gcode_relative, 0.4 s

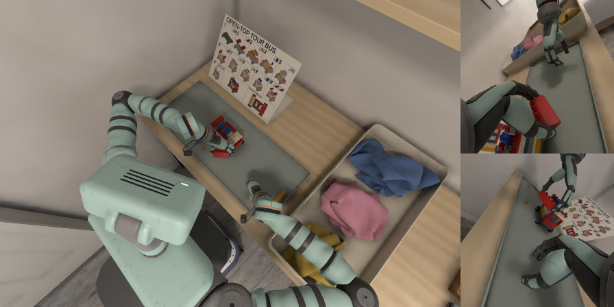R 392 -44 58, 2 2 -100, 50 87 3, 38, tips 13 14 105, 20 64 105, 5 65 105. L 411 145 113, 0 0 -100, -65 76 0, 57, tips 13 -5 105, 20 -75 106, 6 -76 105. Base. Camera 227 -146 897, 24 31 -92, 72 -69 -4

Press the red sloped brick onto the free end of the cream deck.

T1 G91 G1 X0.0 Y0.0 Z0.0 A0.0 B0.0 C0.0 S38.4
T2 G91 G1 X25.1 Y4.1 Z22.2 A0.0 B0.2 C16.4 S42.9
